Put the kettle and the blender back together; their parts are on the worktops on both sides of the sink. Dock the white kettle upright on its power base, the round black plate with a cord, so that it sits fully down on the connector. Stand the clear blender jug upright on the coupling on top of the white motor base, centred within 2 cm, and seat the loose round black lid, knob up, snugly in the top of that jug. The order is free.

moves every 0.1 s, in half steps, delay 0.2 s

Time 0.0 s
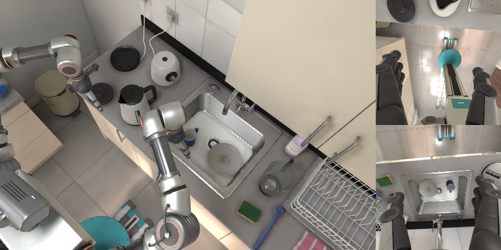C564 R495759359500600500425500567126t500425645i523574647m500574647r477574647e501717275 L406759409500600500575500434126t500576645i523426647m500426647r477426647e324717407

hold
B501500497
B504500489
B508500477
B512500466
B516501456
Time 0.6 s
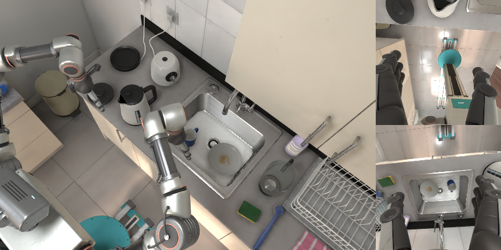C564 R497759357500600500427500568126t500425645i523574647m500574647r477574647e501717274 L409759409500600500573500432126t500576645i523426647m500426647r477426647e327717408

B520502447
B522502439
B524503433
B526505428
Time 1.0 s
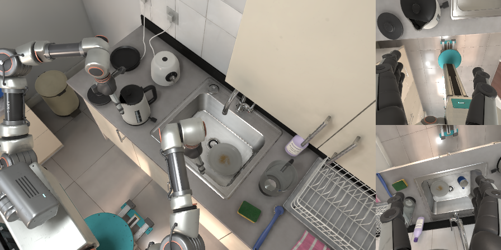C564 R513759344500600500438500578126t500425645i523574647m500574647r477574647e504717262 L434759408500600500562500422126t500576645i523426647m500426647r477426647e349717418

B527507425
B527509424
B527510424
B525511426
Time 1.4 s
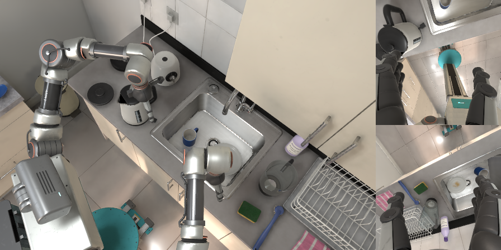C564 R531759320500600500457500590126t500425645i523574647m500574647r477574647e504717243 L469759400500600500543500410126t500576645i523426647m500426647r477426647e387717429

B523512430
B520512436
B517512443
B514510452
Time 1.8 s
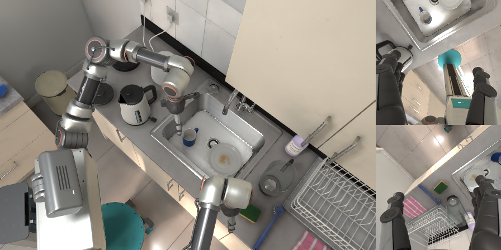C564 R542759296500600500478500598126t500425645i523574647m500574647r477574647e499717226 L499759388500600500522500402126t500576645i523426647m500426647r477426647e427717434

B511509461
B507507471
B504504482
B502501493
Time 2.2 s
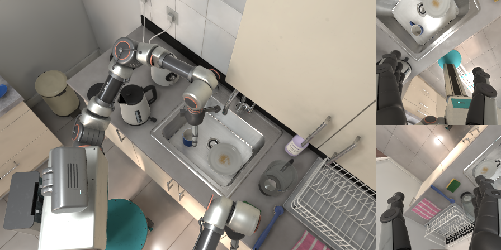C564 R545759280500600500492500600126t500425645i523574647m500574647r477574647e491717216 L515759378500600500508500400126t500576645i523426647m500426647r477426647e453717433

hold
hold
hold
hold
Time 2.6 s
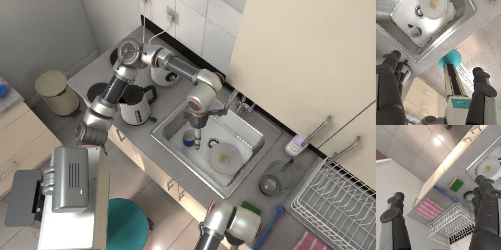C564 R545759278500600500494500600126t500425645i523574647m500574647r477574647e489717214 L517759376500600500506500400126t500576645i523426647m500426647r477426647e458717432

hold
hold
hold
hold
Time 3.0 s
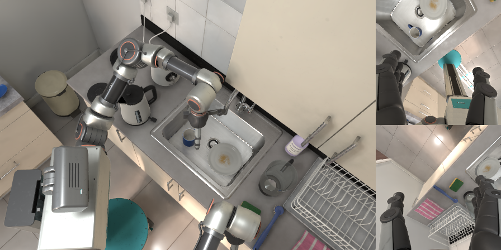C564 R545759278500600500494500600126t500425645i523574647m500574647r477574647e489717215 L517759376500600500506500400126t500576645i523426647m500426647r477426647e458717432

hold
Lt500504498i500495498m500495498r500495498
Lt500514492i500486493m500486493r500486493
Lt500522484i500479487m500479487r500479487
Lt500523482i500480487m500480487r500480487
Li500483488m500483488r500483488
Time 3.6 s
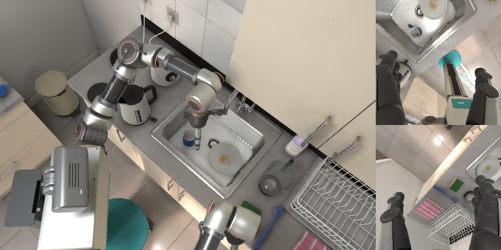C564 R545759278500600500494500600126t500425645i523574647m500574647r477574647e489717215 L517759376500600500506500400126t500582641i523418643m500418643r477418643e458717432

Lt500510491i500490492m500490492r500490492
hold
hold
L516504494501500496500t500497502i500502501m500502501r500502501
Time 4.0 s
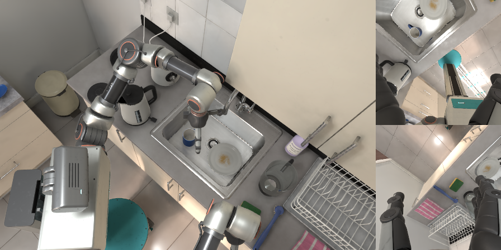C564 R545759278500600500494500600126t500425645i523574647m500574647r477574647e489717215 L517759376500600500506500400126t500601626i523399630m500399630r477399630e458717432

L535510485500500492500t500495505i500506504m500506504r500506504
L557516477500500485500i500506504m500506504r500506504
L575520469501498482500t500496504i500506503m500506503r500506503
L585524464502498478500i500502501m500502501r500502501e536496460
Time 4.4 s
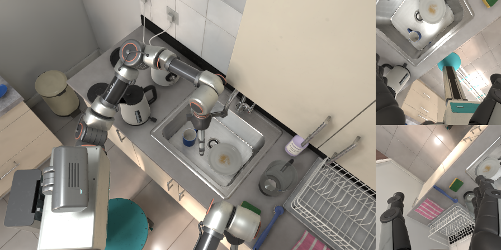C564 R545759278500600500494500600126t500425645i523574647m500574647r477574647e489717215 L523761373504600500506500400126t500599628i523402631m500402631r477402631e460717430

L590526461503500476500t500494505i500503502m500503502r500503502e537498458
L590524461503500476500t500497502i500502501m500502501r500502501e541504460
L592524462501500475500t500494504i500504502m500504502r500504502e541506458
L592526462501498475500t500488507i500508504m500508504r500508504
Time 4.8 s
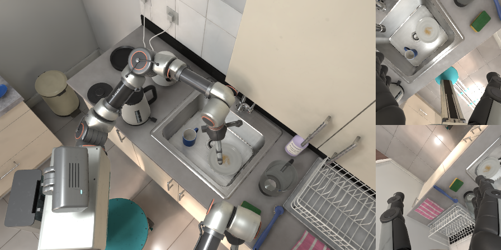C564 R545759278500600500494500600126t500425645i523574647m500574647r477574647e489717215 L542766365520598502506501400126t500595632i523406634m500406634r477406634e468717422

L591528464501498473500t500501500i500501500m500501500r500501500
L592526462501500473500t500503498i500498499m500498499r500498499
L592524462501500475500
L592526462501498475500
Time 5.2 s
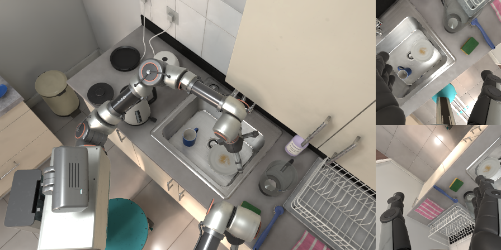C564 R545759278500600500494500600126t500425645i523574647m500574647r477574647e489717215 L562772357537593503507500400126t500590636i523411636m500411636r477411636e478719412

L594528462501498473500
L593530464503500474500
L590532467503500476500e535530441
L589542473502498480500
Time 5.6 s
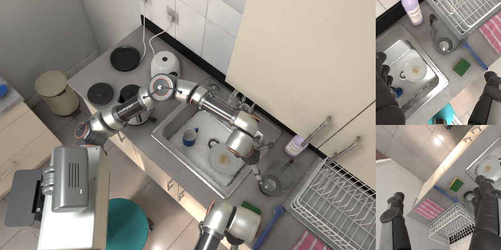C564 R545759278500600500494500600126t500425645i523574647m500574647r477574647e489717215 L583777348552585504508500400126t500593633i523408635m500408635r477408635e487725400

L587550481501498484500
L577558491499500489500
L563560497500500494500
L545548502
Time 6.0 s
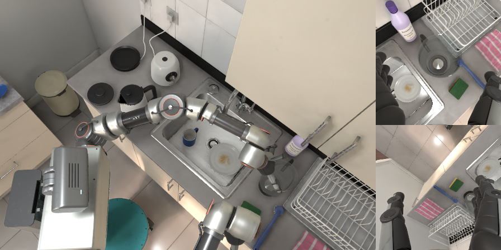C564 R545759278500600500494500600126t500425645i523574647m500574647r477574647e489717215 L603787343562578506509500400126t500593633i523408635m500408635r477408635e496735387

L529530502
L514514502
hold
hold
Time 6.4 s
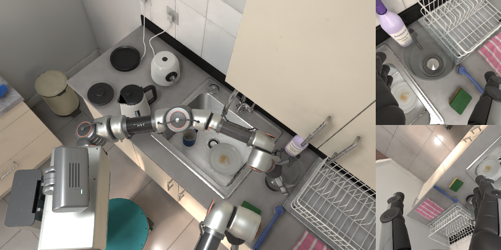C564 R545759278500600500494500600126t500425645i523574647m500574647r477574647e489717215 L612796343563577505509500400126t500593633i523408635m500408635r477408635e501747380

hold
L514502510501502496500
L528504520500502492500
L545506532500502485500
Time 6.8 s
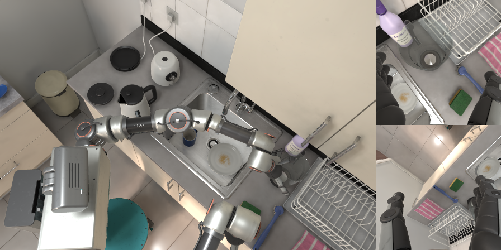C564 R545759278500600500494500600126t500425645i523574647m500574647r477574647e489717215 L612796343564576505508500400126t500593633i523408635m500408635r477408635e502747379

L557508539501502482500
L554520536501502484500
L544532529502502486500t500499501i500503502m500503502r500503502
L529540516t500497503i500505504m500505504r500505504
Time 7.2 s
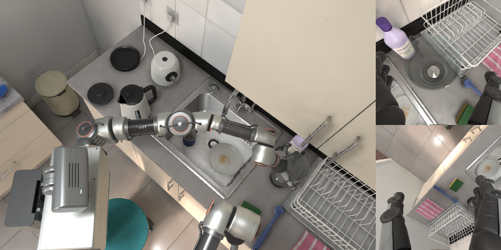C564 R545759278500600500494500600126t500425645i523574647m500574647r477574647e489717214 L623798351572569505507500400126t500593633i523408635m500408635r477408635e503754379

L513544504t500496503
L504540499t500498501i500501500m500501500r500501500
L502532499t500491506i500505503m500505503r500505503
L502518501t500499501i500502501m500502501r500502501
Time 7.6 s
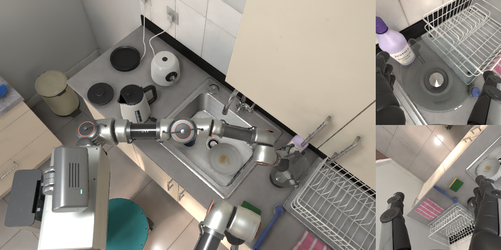C564 R545759278500600500494500600126t500425645i523574647m500574647r477574647e489717215 L628807354575566505506500400126t500591635i523412638m500412638r477412638e505764376

Lt500493504i500505503m500505503r500505503
Lt500501499i500498499m500498499r500498499
Li500503503m500503503r500503503
Lt500503499i500508506m500508506r500508506
Lt500503498i500512507m500512507r500512507
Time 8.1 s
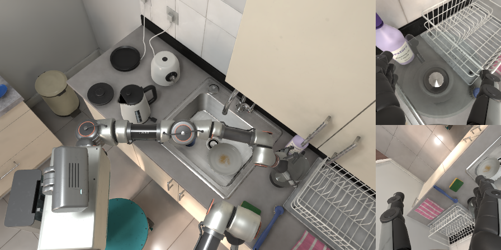C564 R545759278500600500494500600126t500425645i523574647m500574647r477574647e489717215 L628810354575566505506500400126t500586638i523416640m500416640r477416640e505766375

Li500514505m500514505r500514505
Li500514502m500501500r500514502
Li500511501r500511501
Lt500496503i500500501m500505502r500501501
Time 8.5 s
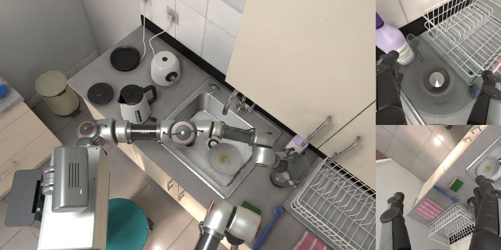C564 R545759278500600500494500600126t500425645i523574647m500574647r477574647e489717215 L628810354575566505506500400126t500589636i523426646m500424645r477426646e505766375

Lt500485508i500503503m500513505r500502503
Lt500475512i500510504m500519506r500509504
Lt500474510i500516504m500516504r500514503
Lt500472511i500521503m500521503r500518502
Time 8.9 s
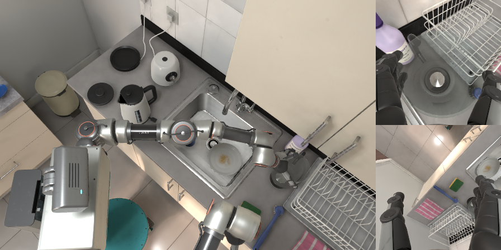C564 R545759278500600500494500600126t500425645i523574647m500574647r477574647e489717214 L628810354575566505506500400126t500587638i523429647m500428647r477432648e505766375

Li500522502m500521503r500518501
Lr500518502
Li500521503
hold
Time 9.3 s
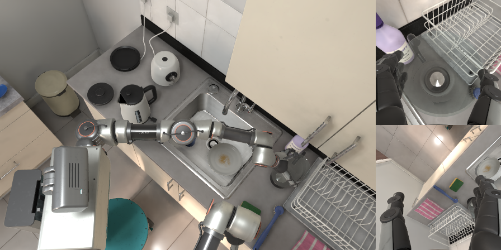C564 R545759278500600500494500600126t500425645i523574647m500574647r477574647e489717215 L628810354575566505506500400126t500584639i523431646m500430646r477434647e505766375

L501490498
L502474499
L491452493
L465438486t500475510r500519503
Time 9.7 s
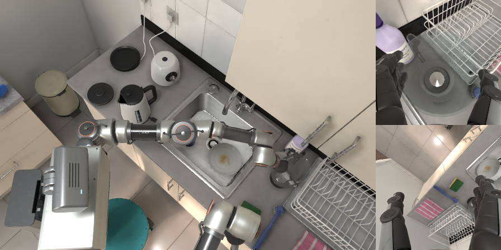C564 R545759278500600500494500600126t500425645i523574647m500574647r477574647e489717215 L628810353575566504506500400126t500584639i523431646m500430646r477433647e505766375

L435442480501498498500
L410466474500496500500
L398486471500496500500e468416555
L399492469e470436548
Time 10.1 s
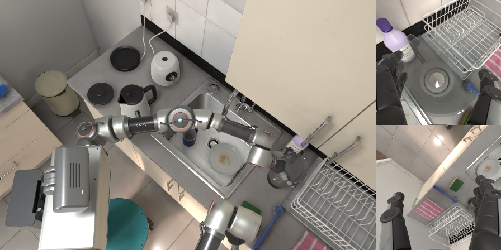C564 R545759278500600500494500600126t500425645i523574647m500574647r477574647e489717215 L619799350575565506507500400126t500584639i523431646m500430646r477434647e503752382

L401488468499498502500
L399488469499496502500t500476510i500521504
L397490469500496500500
L397488467500496500500
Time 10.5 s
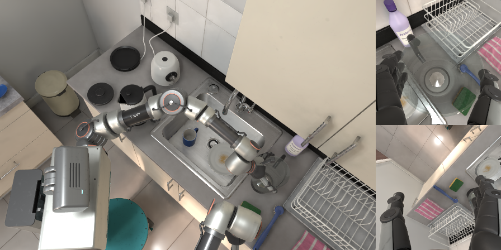C564 R545759278500600500494500600126t500425645i523574647m500574647r477574647e489717214 L597798344575566507509500400126t500584639i523431646m500430646r477434647e496736392

L399490467
L401492468501496502500e472452488
L401490470t500477510r500519503e472452480
L399490467502496501500
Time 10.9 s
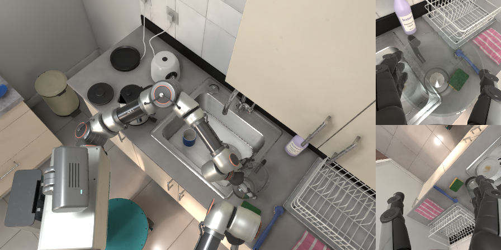C564 R545759278500600500494500600126t500425645i523574647m500574647r477574647e489717215 L575797337575565508512499401126t500585639i523432646m500430646r477434647e489724394

L403490468500496500500
L411490470500496500500
L427492477
L449494483502498501500t500477510
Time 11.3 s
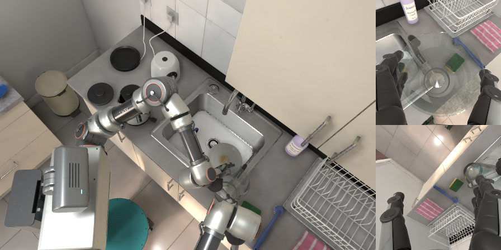C564 R545759278500600500494500600126t500425645i523574647m500574647r477574647e489717214 L551796330575565511515499401126t500586638i523432646m500431646r477434647e482713389

L470496489e492486483
L487496494e495492488
Le499498498
Lt500478509r500519503
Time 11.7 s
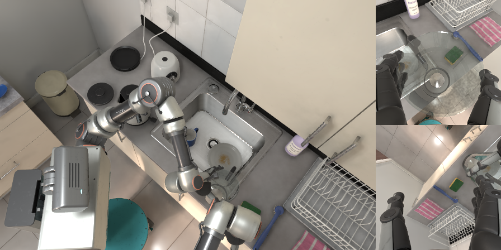C564 R545759278500600500494500600126t500425645i523574647m500574647r477574647e489717214 L543795327575566512516500401126t500586638i523432646m500431646r477434647e481710386

hold
B499500503
B498498512
B496495524
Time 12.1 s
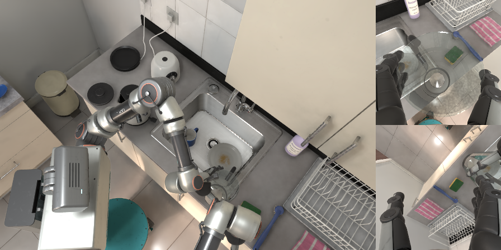C564 R545759278500600500494500600126t500425645i523574647m500574647r477574647e489717214 L544795327574566512516500401126t500585638i523432646m500431646r477434647e481710386

B493494536
L496496501 B491492547
B490490556
B487490564
